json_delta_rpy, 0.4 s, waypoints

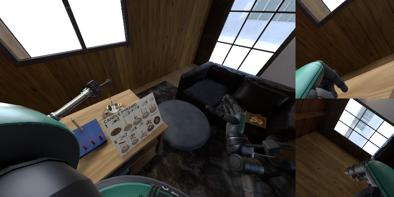R 468 -139 464, 64 76 16, 75 -65 10, 96, tips 15 -12 123, 21 106 124, 4 106 125, -13 107 122, -28 104 102. L 405 568 294, 7 20 -98, -25 -94 -22, 17, tips 15 -24 124, 15 -69 126, 6 -44 74, -10 -40 67, -22 -39 60. Base. Head 22 43. Camera 78 31 766, 68 27 -68, 37 -93 0

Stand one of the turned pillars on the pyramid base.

{"right": {"position": {"x": -0.1, "y": 0.0, "z": 0.5}, "rotation": {"roll": 0.0, "pitch": 0.0, "yaw": -0.1}}, "left": {"position": {"x": -107.7, "y": 58.7, "z": -29.0}, "rotation": {"roll": -7.3, "pitch": -9.8, "yaw": 24.2}, "grip": 0.17, "thumb": {"thumb_x": -0.1, "thumb_y": 0.1, "thumb_z": 0.0}, "index": {"index_x": -0.2, "index_y": -0.1, "index_z": 0.0}, "middle": {"middle_x": 0.0, "middle_y": 0.0, "middle_z": 0.1}, "ring": {"ring_x": -0.1, "ring_y": 0.1, "ring_z": 0.3}, "little": {"little_x": 0.3, "little_y": 0.2, "little_z": 0.5}}, "base": {"forward": 0.0, "left": -0.1, "turn_left": 0.0}}
